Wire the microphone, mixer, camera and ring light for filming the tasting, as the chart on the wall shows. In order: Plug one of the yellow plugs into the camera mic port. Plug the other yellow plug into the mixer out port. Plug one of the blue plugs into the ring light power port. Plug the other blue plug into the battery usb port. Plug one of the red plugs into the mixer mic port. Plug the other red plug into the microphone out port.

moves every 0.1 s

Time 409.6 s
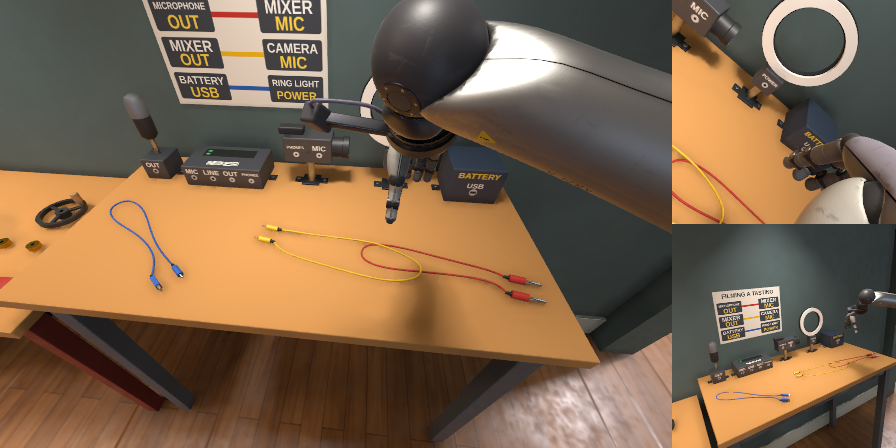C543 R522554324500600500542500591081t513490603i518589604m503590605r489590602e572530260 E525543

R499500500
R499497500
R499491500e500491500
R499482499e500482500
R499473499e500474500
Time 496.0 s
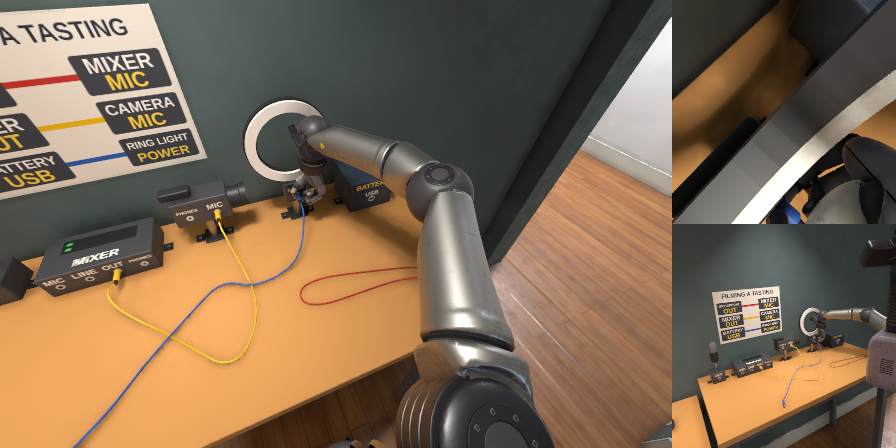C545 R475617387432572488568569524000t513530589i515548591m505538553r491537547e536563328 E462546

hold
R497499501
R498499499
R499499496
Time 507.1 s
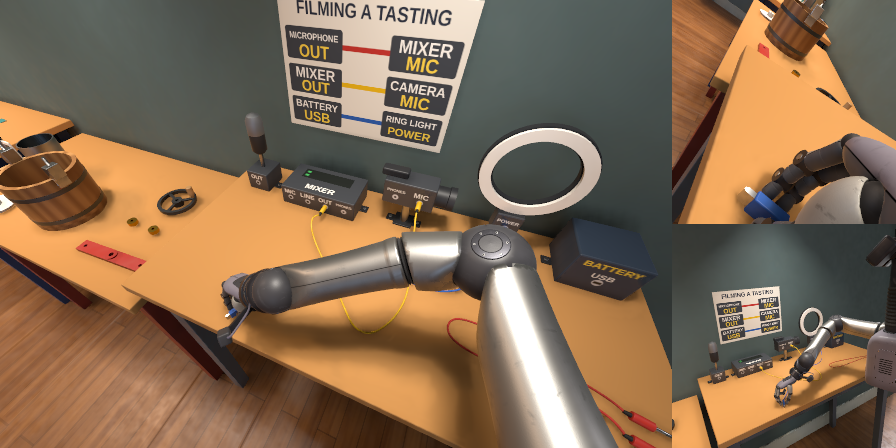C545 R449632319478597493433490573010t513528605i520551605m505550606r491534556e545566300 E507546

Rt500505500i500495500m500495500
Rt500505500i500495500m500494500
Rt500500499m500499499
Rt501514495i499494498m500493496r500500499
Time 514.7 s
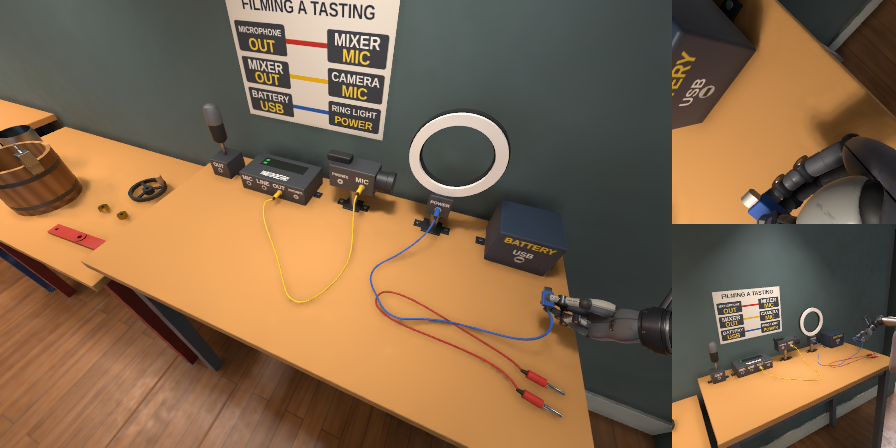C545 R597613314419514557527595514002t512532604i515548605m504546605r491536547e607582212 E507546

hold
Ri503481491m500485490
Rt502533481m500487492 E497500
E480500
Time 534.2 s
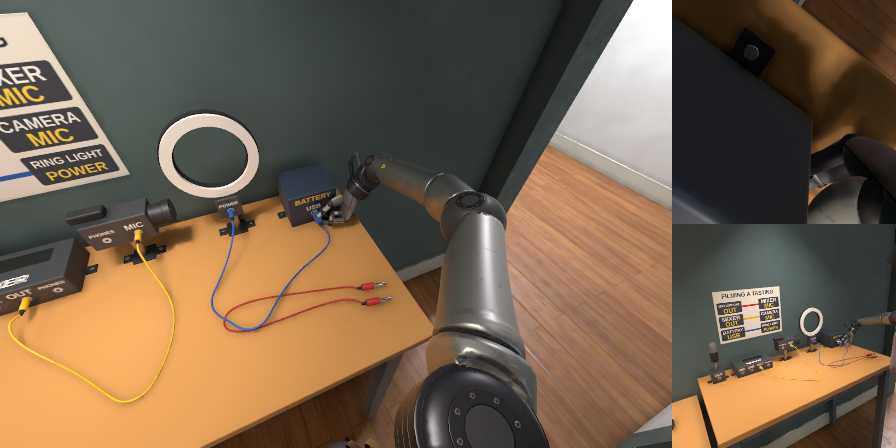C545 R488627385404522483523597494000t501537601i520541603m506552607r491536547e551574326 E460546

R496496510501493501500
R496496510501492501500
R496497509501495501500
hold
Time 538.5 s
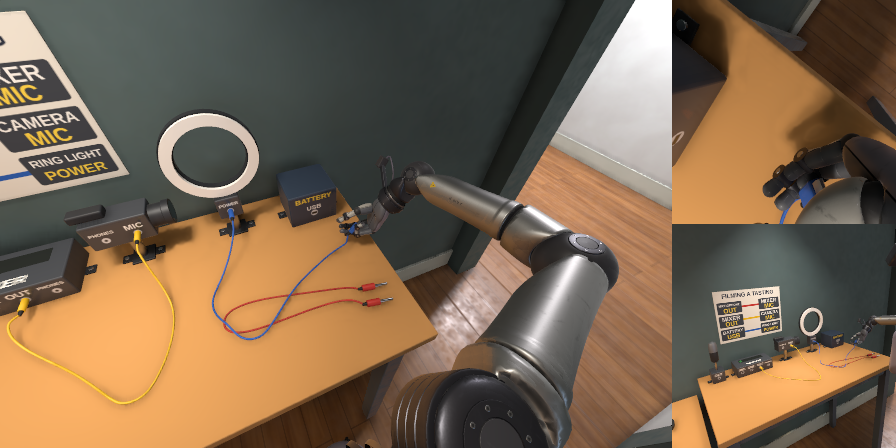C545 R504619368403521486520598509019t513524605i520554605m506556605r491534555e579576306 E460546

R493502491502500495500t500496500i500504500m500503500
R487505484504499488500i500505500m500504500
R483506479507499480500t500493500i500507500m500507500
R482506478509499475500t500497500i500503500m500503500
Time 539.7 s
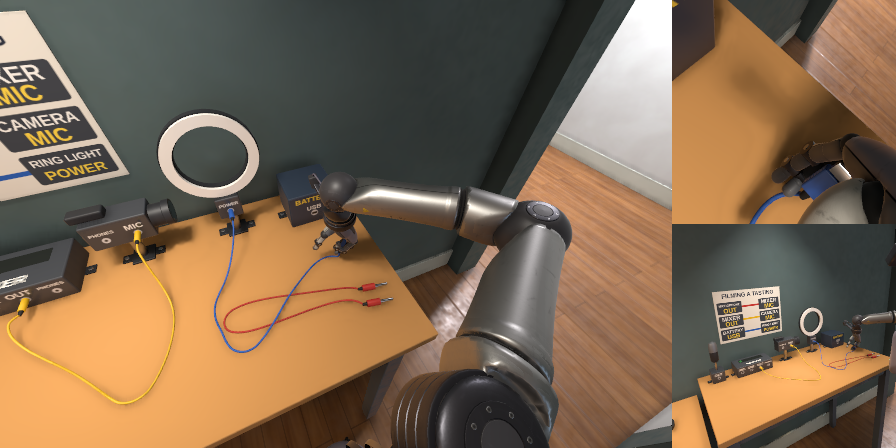C545 R495627356448585497580550532048t512509605i520570605m505569605r491534555e566571317 E460546

R493507495511499470500t500495500i500504501m500507500
R493507495510498470500i500503501m500506500
R493506496509499474500t501497500i500503500m500506500
R494505496508499479500t501497500m500501500
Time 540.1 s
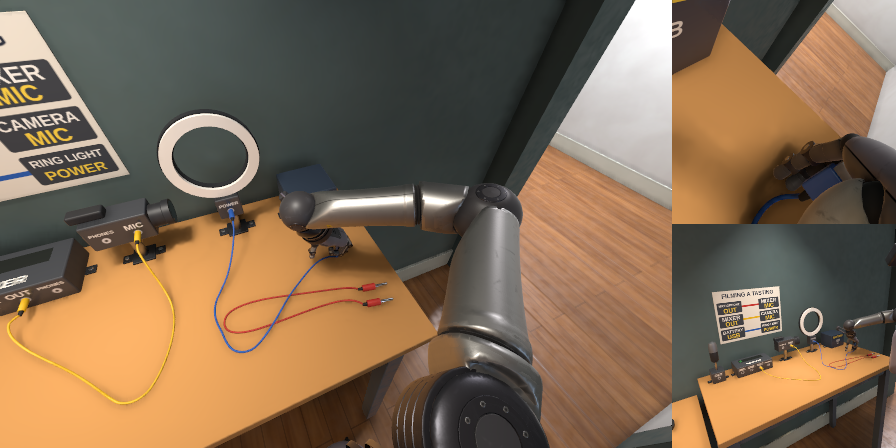C545 R494630355479597507591517537058t512505605i520574606m505577605r491534555e553569324 E460546

R496504497506499484500
R497502498504499489500t500499500i500501500
R498501498502500493500m500499500
hold
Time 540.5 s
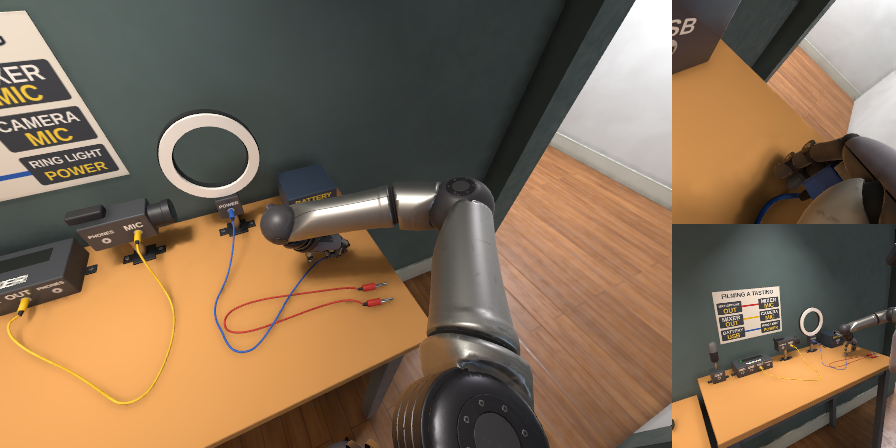C545 R493631354494599513592501539060t513503605i520576605m505576605r491534555e545569327 E460546

hold
hold
hold
R505499503t500495500i500505500m500505500
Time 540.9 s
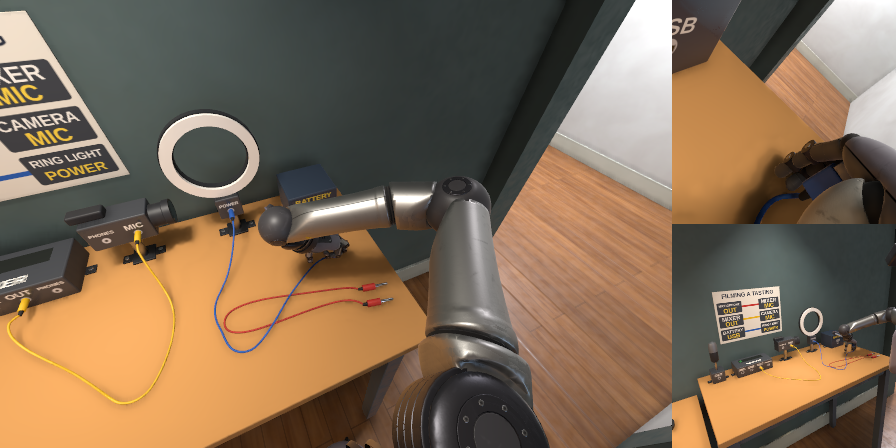C545 R493631354495599513592500538060t513503605i520576605m505576605r491534555e544569327 E460546

R511497506t500492500i500507500m500507500
R518493509
R522488510
R520480505i500501500
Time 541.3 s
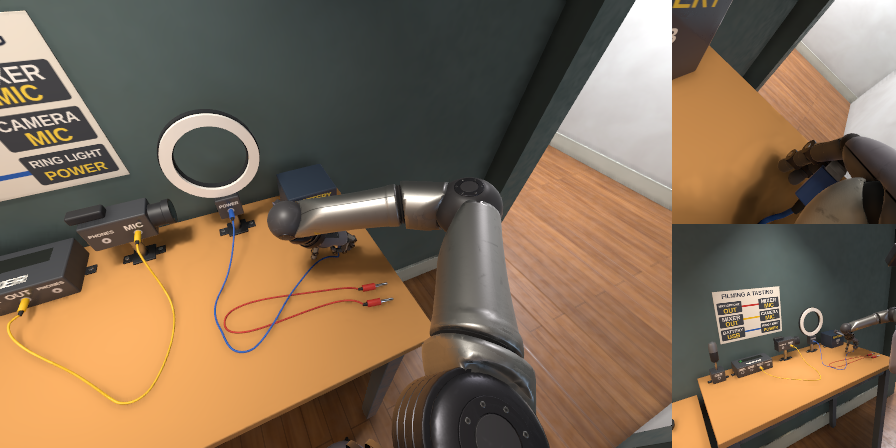C545 R498630357495599513592500538075t513495605i520583605m505583605r491534555e549568326 E460546

R515474500
R510471492
R507471487e511490494
R505474486e508490495
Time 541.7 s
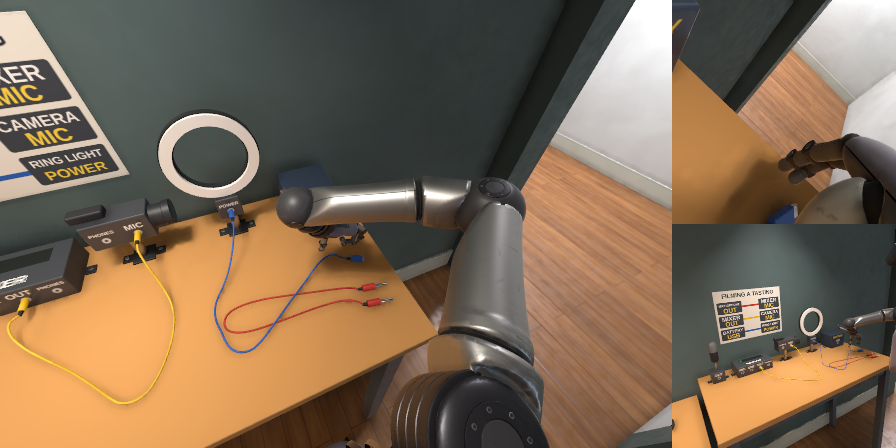C545 R502621356494599513592500538075t513495605i520583605m505583605r491534555e555566323 E460546

R503479487e506490496
R502485490e504493497
R501489493e504492497
hold
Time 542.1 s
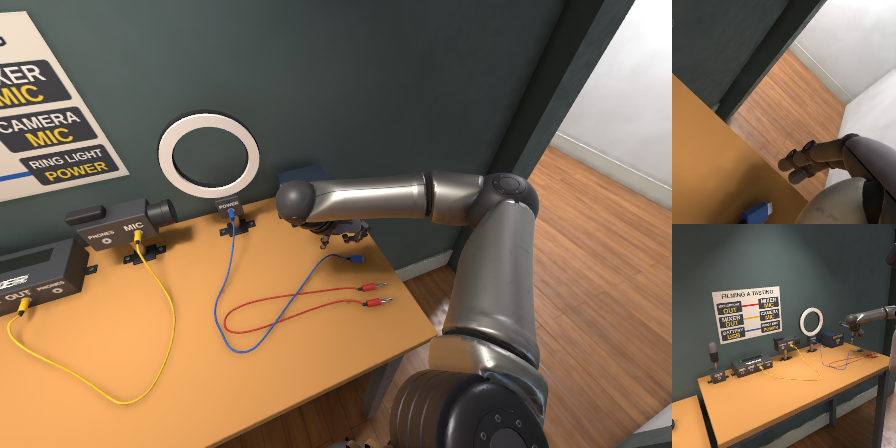C545 R504616353495599513592500538075t513495605i520583605m505583605r491534555e556563322 E460546

R500496497
R499498498
hold
hold
hold
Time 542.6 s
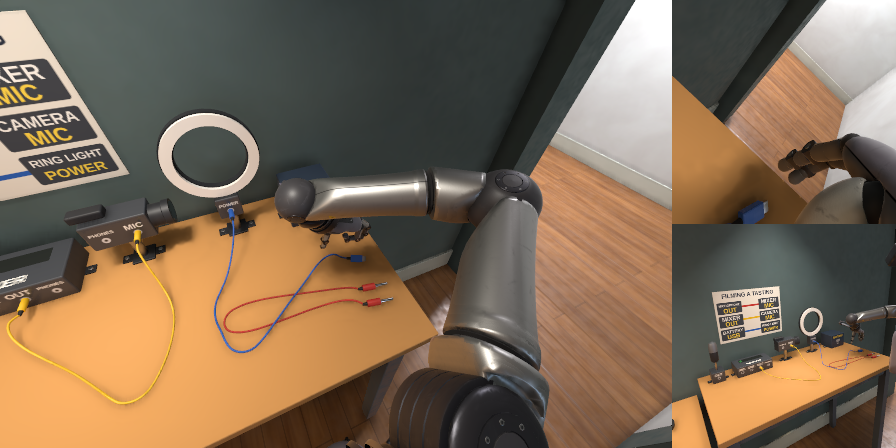C545 R504615352495599513592500538075t513495605i520583605m505583605r491534555e556562322 E460546

R500500500500506499500t500507500i500492500m500492500
R501500501500513499500t500511500i500488500m500488500e489491503
R502501502500522498500i500489500m500488500e484485504
R503501503500528498500t500509499i500491500e479481504
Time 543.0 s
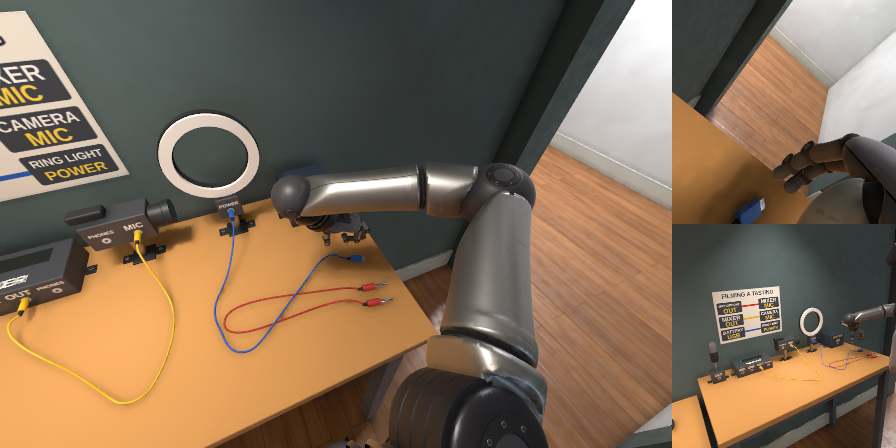C545 R504615353498599513597499523053t513505605i520571606m505571605r491534555e554560323 E460546

R503501503500532498500t500508500i500496500m500495500e476481504
R504500503500534498500t500503500i500496500m500496500e475481503
R504500503500534497500i500499500m500499500e475481502
R504500504500534497500t500509499i500494499m500495499r500500499e475482501
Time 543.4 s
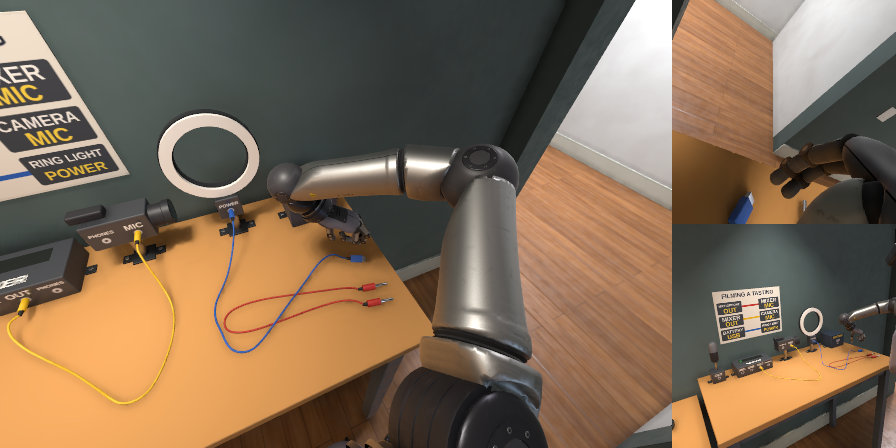C545 R506616354505599512599497490045t513510605i520567606m505567605r491534555e546554324 E460546

R504500504500534497500t500502500i500499500m500499500r500500501e474484501
R504500504501535497500t500509499i500495499m500495499r500500499e476486500
R504500504501535497500t500497500i500502500m500502500r500500501e477487499
R504501504501534498500m500502500e477489499
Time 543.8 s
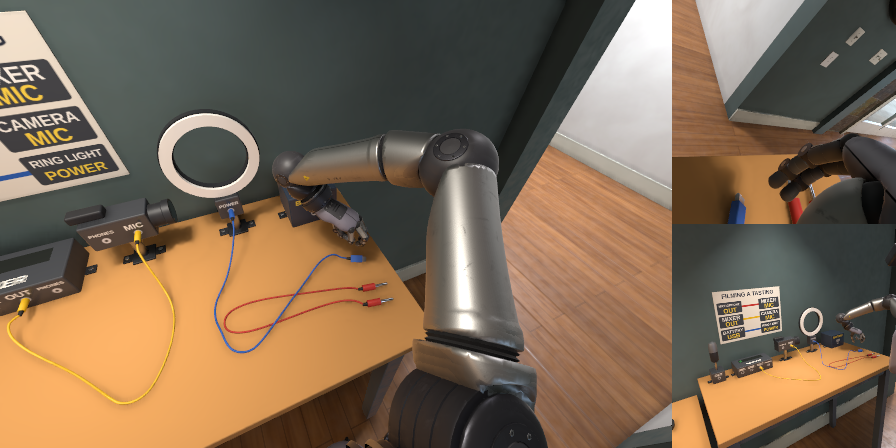C545 R508616355513599509585493448037t513515604i520564605m505565605r491534555e538549324 E460546

R504501504500534498500e478491499
R504500505500534498500e480495500
R504500505500534497500e485501501
R504500505500534497500
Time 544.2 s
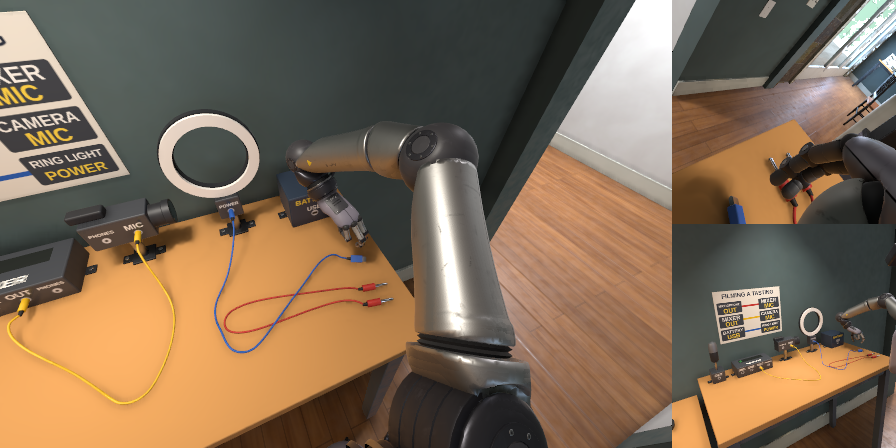C545 R509617357518598502559491420042t513512604i520566605m505567605r491534556e531547324 E460546

R505501504500534497500
R505501504500534498500
R505501504500534498500
R505501504500533498500
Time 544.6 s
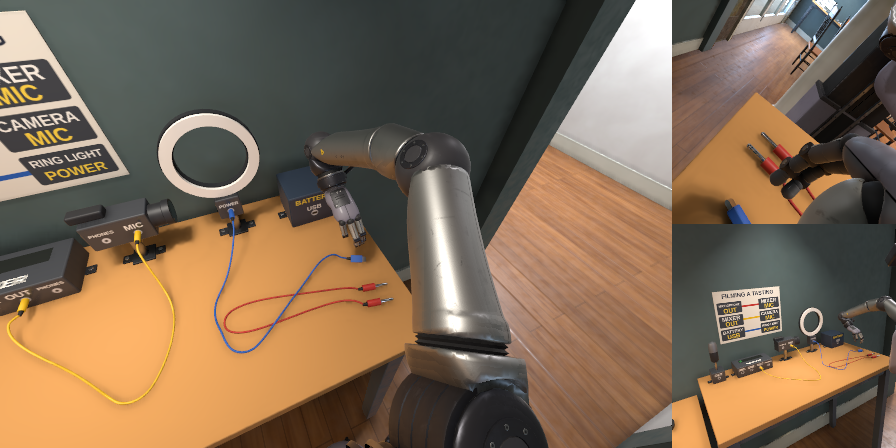C545 R511617358520598495524490403042t513512604i520566605m505567605r491534556e531551325 E460546

R504501503500529498500
R503500503500524498500
R503500501500518498500
R502500501500512499500
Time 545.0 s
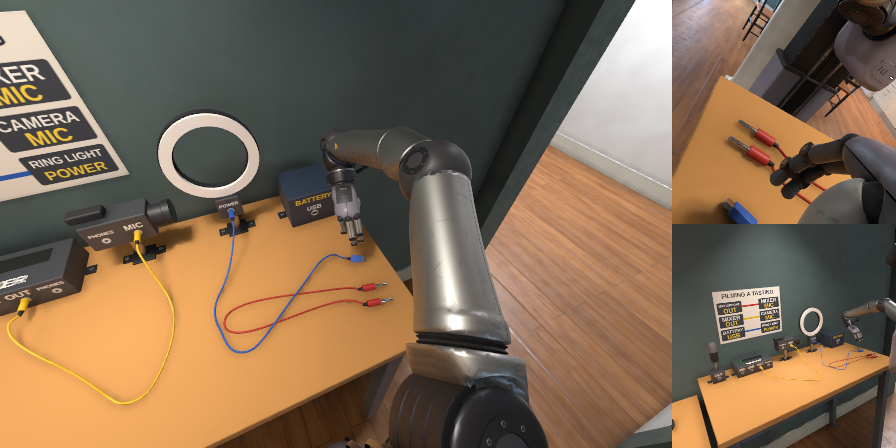C545 R512618359520597489497489401042t513512604i520566605m505567605r491534556e532554326 E460546

R501500500500507499500
hold
hold
hold
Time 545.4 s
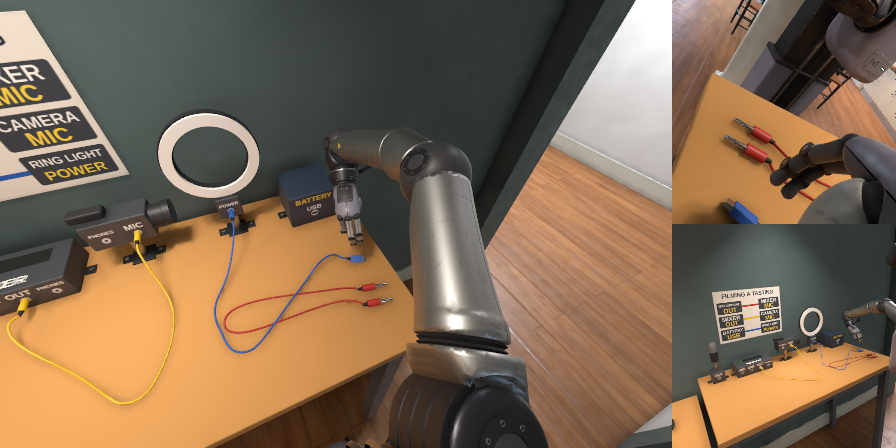C545 R512618360520597488493489401042t513512604i520566605m505567605r491534556e533555326 E460546

B501501500
B504507500
B508517500
B511521500
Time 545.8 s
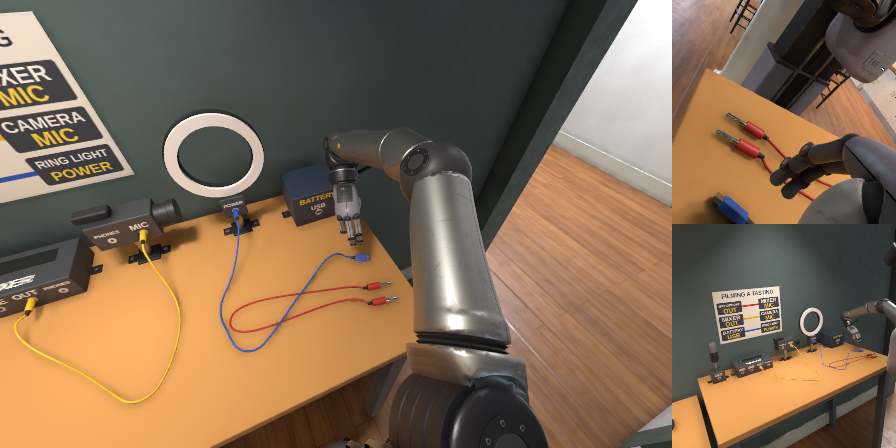C545 R512618359520597488493489401042t513512604i520566605m505567605r491534556e533554326 E460546

B508516500
hold
hold
hold
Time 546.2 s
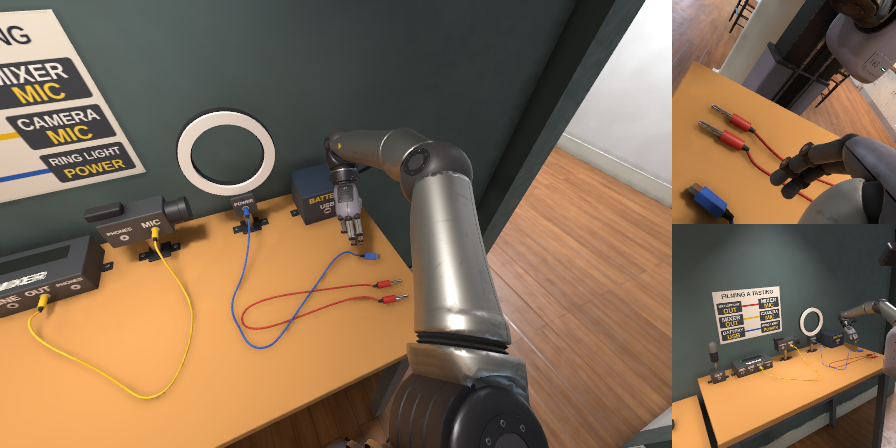C545 R512618360520597488493489401042t513512604i520566605m505567605r491534556e532555326 E460546

hold
hold
hold
hold
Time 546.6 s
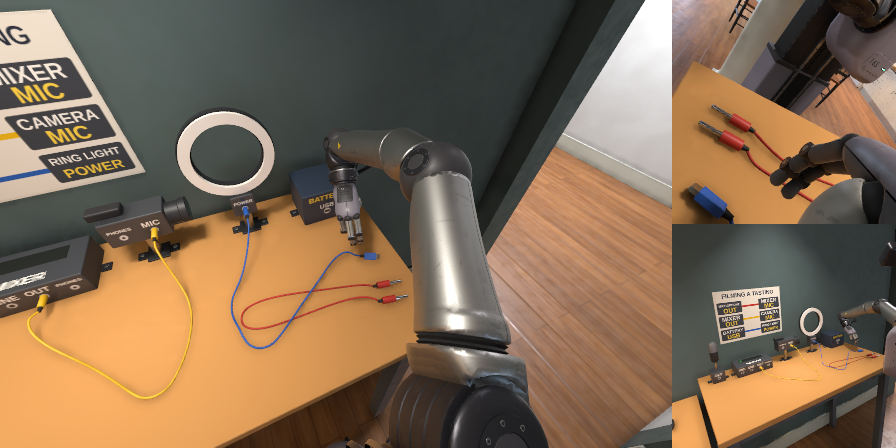C545 R512618360520597488493489401042t513512604i520566605m505567605r491534556e533555326 E460546

hold
R505505494499500500500
R510511489498500500500
R517519483497500501500
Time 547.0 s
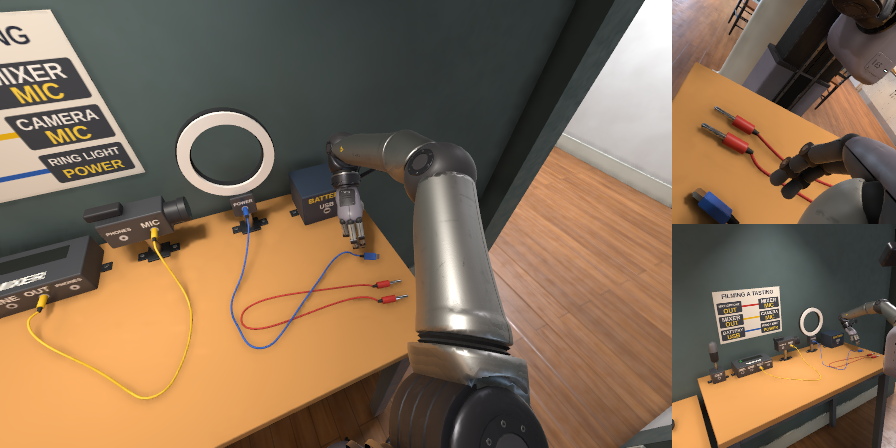C545 R514620358520597487493488401042t513512604i520566605m505567605r491534556e534555326 E460546

R521524481496500501500
R518526483
R512525488
R505520493499500500500
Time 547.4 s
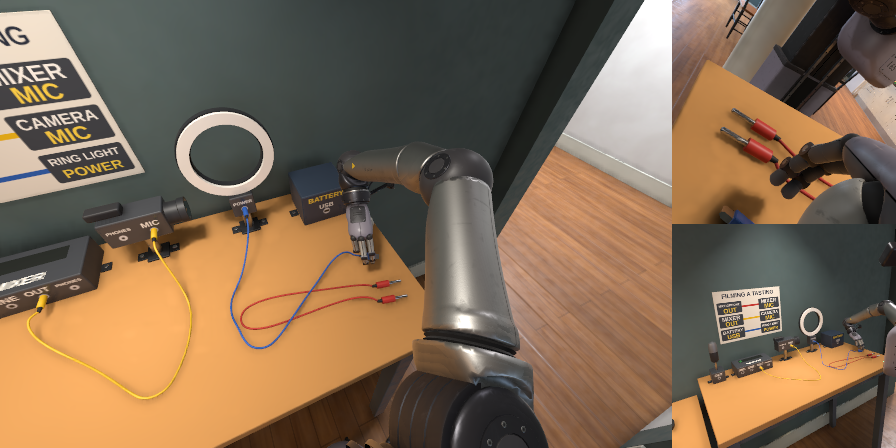C545 R519629353520597484493485401042t513512604i520566605m505567605r491534556e540557326 E460546

R502515497
R500509498
R500504499
hold
Rt500503500i500497500m500497500
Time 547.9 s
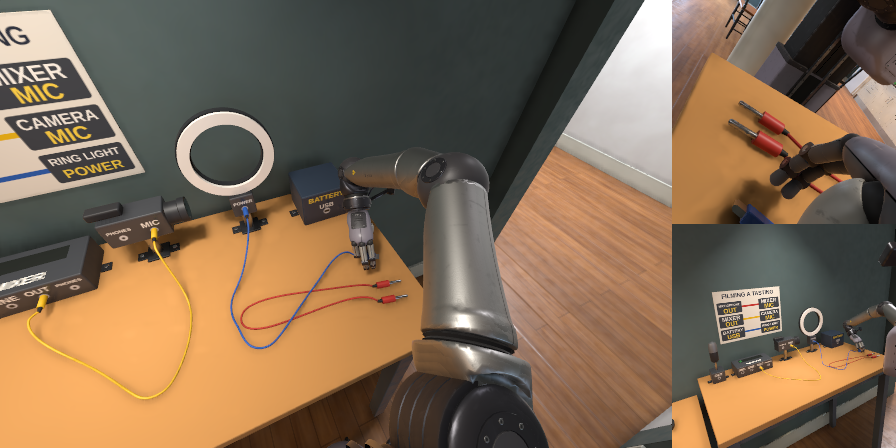C545 R520632353519597483493484402042t513512604i520566605m505567605r491534556e540558326 E460546

Rt500510499i500496500m500496500r500500499
Rt501522496i499490499m500490498r500500497
Rt503533489i499484496m499485495
Rt499497501i500499501m500499501r500500501
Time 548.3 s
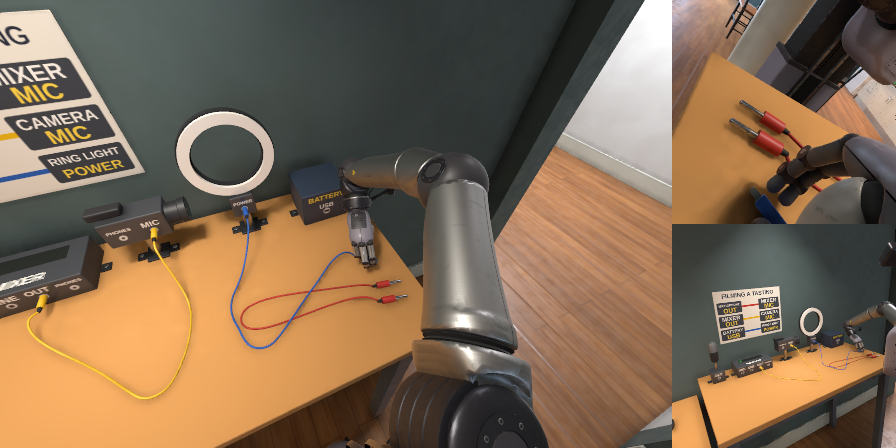C545 R520632353519597483493484402012t514532601i519556604m505557603r491534553e540559326 E460546

hold
Rt498483505i501503502m501503503
Rt500494502
R500500499t500503501i500495500m500496500
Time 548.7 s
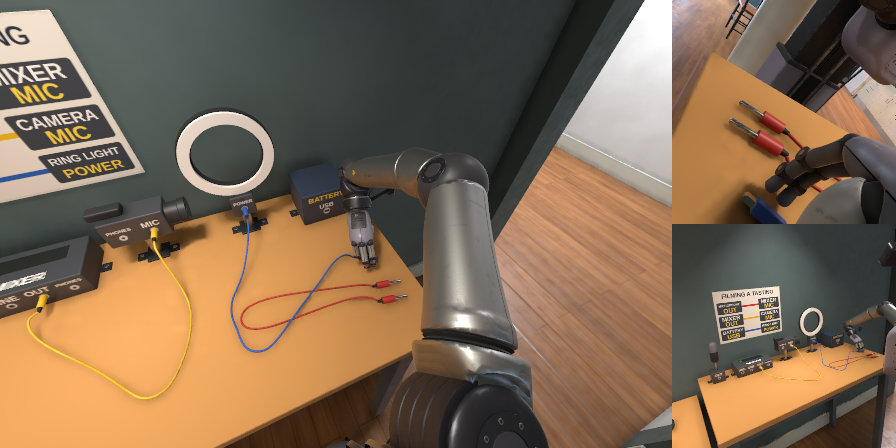C545 R520632353519597483493484402026t512520605i520559606m506559606r491534556e540559326 E460546

Rt501507499i499495499m500497499
Rt501517496i499491498m499493498r500500498
Rt502526491i498487496m499488496
R499500499t504531484i498484494m499485493r500500497
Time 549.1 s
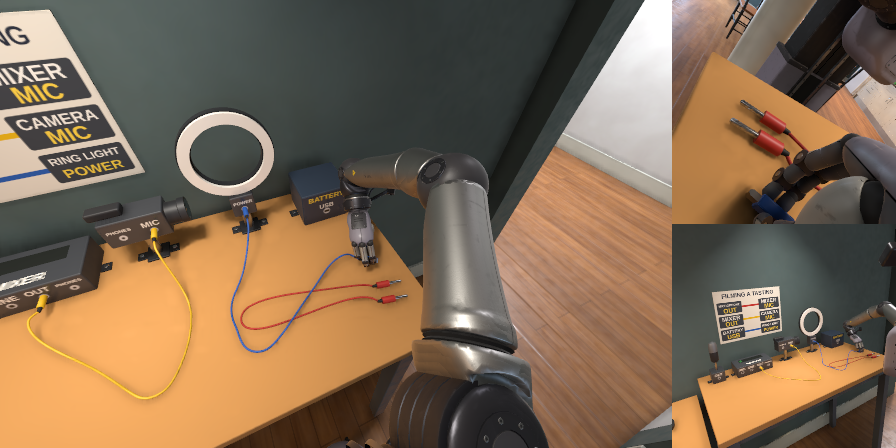C545 R520632353519597483493484402006t513533602i519551604m505552604r491534554e540559326 E460546

Rt503523487
Rt502519491m500489495r500500498
Rt501514494i498487495m500490496r500500498
Rt501511496i499490497m500493497r500500498
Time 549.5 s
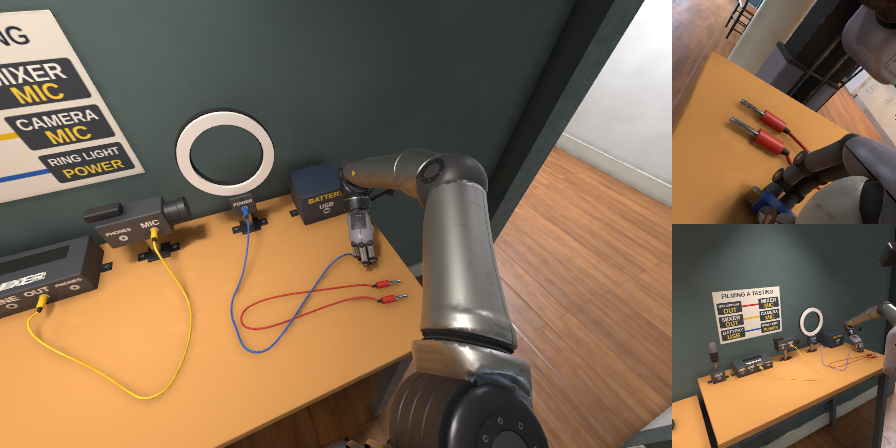C545 R520632353519597483493484402003t513535602i519551605m505551604r491534552e539559326 E460546

Rt500507497i500493498m500495498r500500498
Rt500503499i500496499m500498499r500501498
Rt499500500i500497499m500499500r500501498
R500500499t499499500i499498499m500501500r500501498
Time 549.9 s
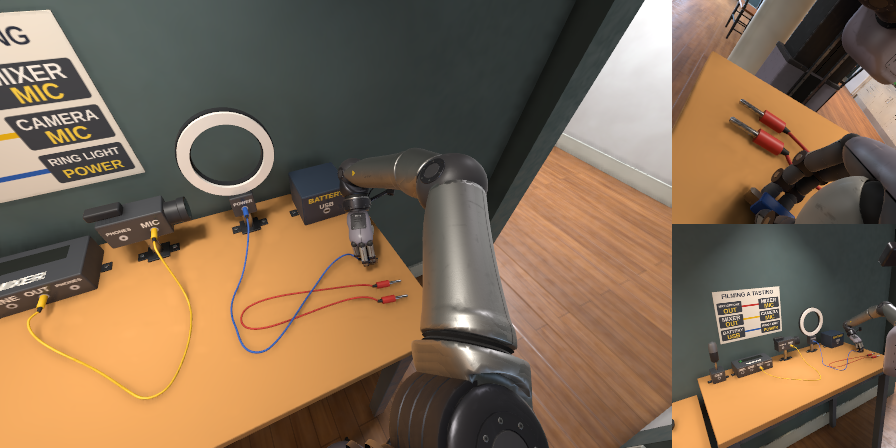C545 R520632353519597483493484402006t513533603i520551605m505551604r491535549e539559327 E460546

Rt499498501i500499500r500501499
R500500499t499498501i500501500m500501500
Rt500501500i500499500m500499500r500500502
Rm500499500
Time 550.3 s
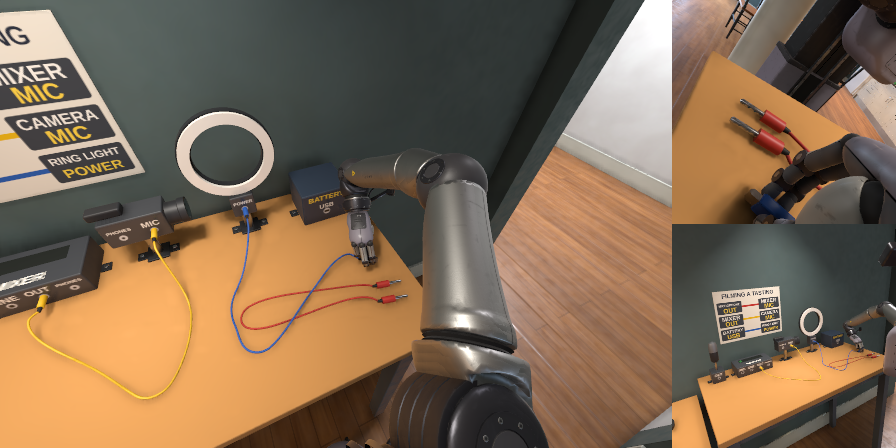C545 R520632353519597483493484402009t512530604i520551605m505552604r491535548e539559326 E460546

Rt500499500i500501500m500501500r500499503
R500498499t500495501i500503501m500503501r500499504
Rt500493501i500505500m500504501r500499505
Rt500494501i500504500
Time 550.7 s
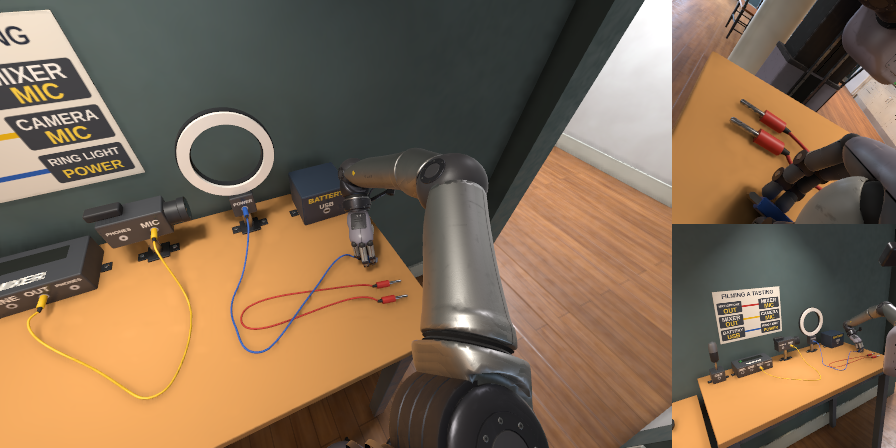C545 R520632353519597483493484402014t512527604i520553605m505554605r491534553e539559326 E460546

hold
hold
R498499497t500498500
R496499495
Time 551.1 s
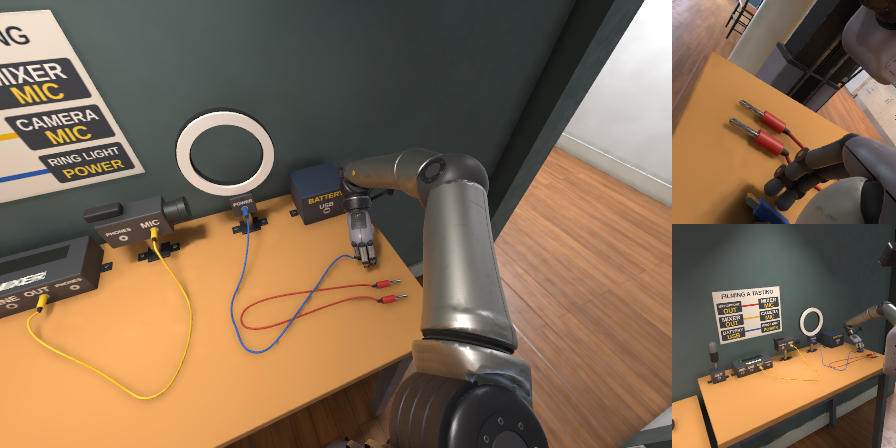C545 R520632352519597483493484402019t513524605i520556605m505555605r491534555e540559326 E460546

Rt500498500
hold
hold
hold
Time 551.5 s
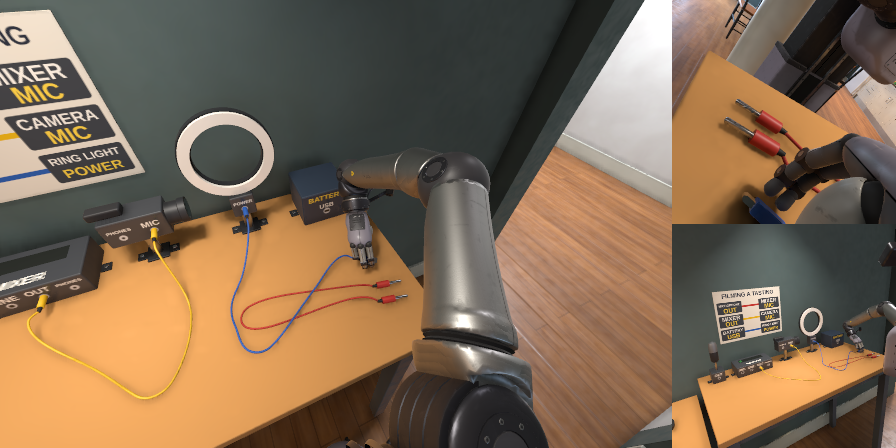C545 R519632352519597483493484402021t513522605i520556605m505556605r491534555e540558326 E460546

R495485501502500499500t500495500i500504500m500505500
R490472503504500496500t500494500
R483468501512501491500t500488500i500512500m500512500
R479474498518501485500t500497500i500504500m500503500
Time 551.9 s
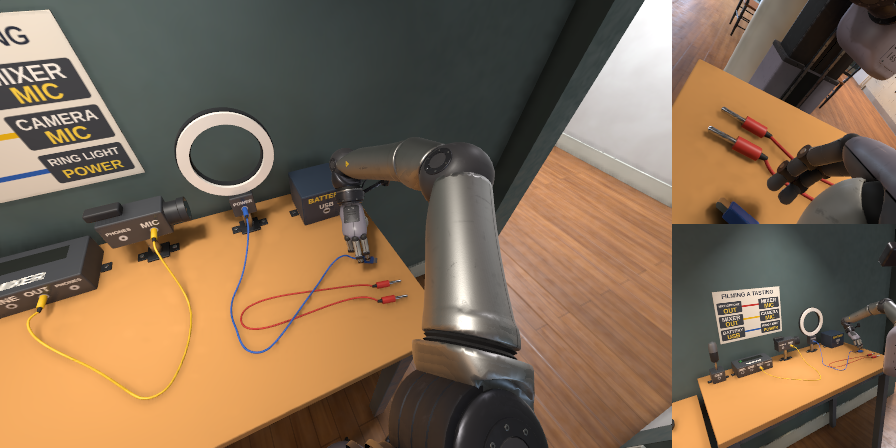C545 R516625352525596490492492401037t513514605i520564605m505564605r491534555e539554325 E460546

R479482496520501483500t500492500i500509500m500509500
R482487496518500485500t500498500i500503500m500503500
R486491496514500489500t500490500i500511500m500511500
R490494497511500492500t500484500i500514500m500515500
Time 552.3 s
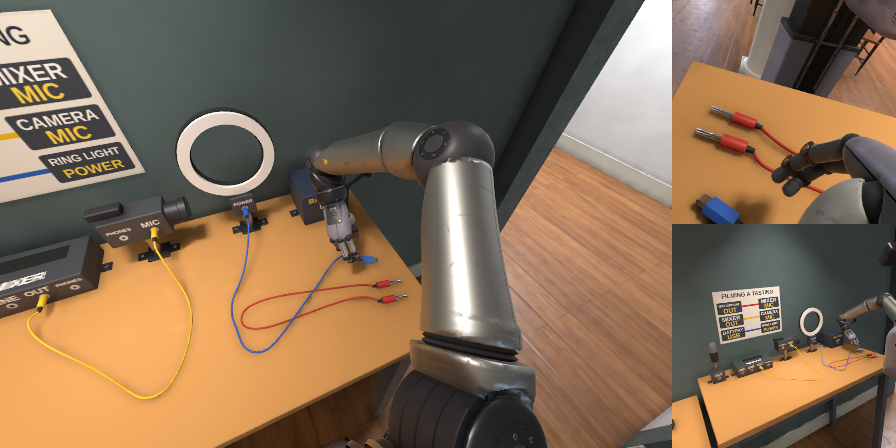C545 R511621352540591509492513401052t512507605i520572605m505572606r491534555e535546323 E460546

Rt500486500i500513500
Ri500508500
hold
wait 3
Rt500498500i498502500m499488498
